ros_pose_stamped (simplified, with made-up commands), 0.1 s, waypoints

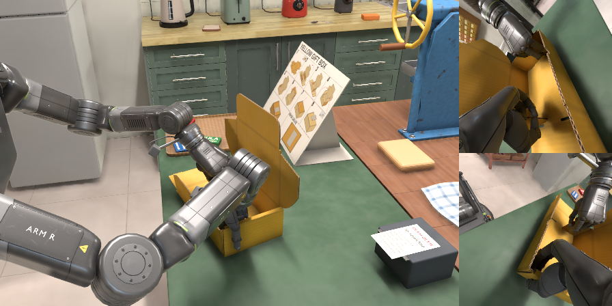R 511 -63 30, 6 -21 -97, -18 96 -22, 12, tips 14 27 126, 22 53 123, 6 54 122, -9 42 50, -22 42 51. L 528 143 35, 26 13 -96, -49 87 -1, 0, tips 15 -39 106, 20 -52 107, 7 -45 63, -10 -43 56, -21 -42 51. Base. Camera 331 -809 688, 20 85 -49, 97 -25 -3
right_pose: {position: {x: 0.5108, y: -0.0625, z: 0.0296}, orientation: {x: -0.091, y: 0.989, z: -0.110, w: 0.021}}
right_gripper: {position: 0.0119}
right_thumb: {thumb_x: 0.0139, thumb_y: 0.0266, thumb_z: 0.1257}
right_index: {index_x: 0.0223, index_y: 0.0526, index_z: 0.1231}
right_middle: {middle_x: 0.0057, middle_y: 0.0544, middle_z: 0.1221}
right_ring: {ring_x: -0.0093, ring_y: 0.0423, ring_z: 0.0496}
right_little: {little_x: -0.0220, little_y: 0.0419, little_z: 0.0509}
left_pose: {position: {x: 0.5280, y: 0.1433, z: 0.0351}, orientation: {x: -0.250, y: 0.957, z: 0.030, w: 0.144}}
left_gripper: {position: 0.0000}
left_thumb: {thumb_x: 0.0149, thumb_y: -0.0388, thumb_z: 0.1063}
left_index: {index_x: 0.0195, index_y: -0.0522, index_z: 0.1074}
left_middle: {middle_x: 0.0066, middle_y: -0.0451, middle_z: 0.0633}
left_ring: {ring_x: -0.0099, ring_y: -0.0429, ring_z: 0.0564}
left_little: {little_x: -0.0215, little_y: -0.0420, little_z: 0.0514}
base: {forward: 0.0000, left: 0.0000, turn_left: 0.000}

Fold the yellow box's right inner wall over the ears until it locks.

right_pose: {position: {x: 0.5093, y: -0.0671, z: 0.0162}, orientation: {x: -0.088, y: 0.991, z: -0.102, w: 0.006}}
right_gripper: {position: 0.0000}
right_thumb: {thumb_x: 0.0147, thumb_y: 0.0313, thumb_z: 0.1244}
right_index: {index_x: 0.0222, index_y: 0.0546, index_z: 0.1231}
right_middle: {middle_x: 0.0057, middle_y: 0.0561, middle_z: 0.1218}
right_ring: {ring_x: -0.0097, ring_y: 0.0424, ring_z: 0.0514}
right_little: {little_x: -0.0212, little_y: 0.0410, little_z: 0.0515}
left_pose: {position: {x: 0.5287, y: 0.1438, z: 0.0349}, orientation: {x: -0.249, y: 0.957, z: 0.033, w: 0.144}}
left_gripper: {position: 0.0006}
left_thumb: {thumb_x: 0.0214, thumb_y: -0.0625, thumb_z: 0.0889}
left_index: {index_x: 0.0237, index_y: -0.0316, index_z: 0.0900}
left_middle: {middle_x: 0.0065, middle_y: -0.0442, middle_z: 0.0639}
left_ring: {ring_x: -0.0101, ring_y: -0.0425, ring_z: 0.0556}
left_little: {little_x: -0.0215, little_y: -0.0415, little_z: 0.0510}
base: {forward: 0.0001, left: -0.0002, turn_left: 0.000}
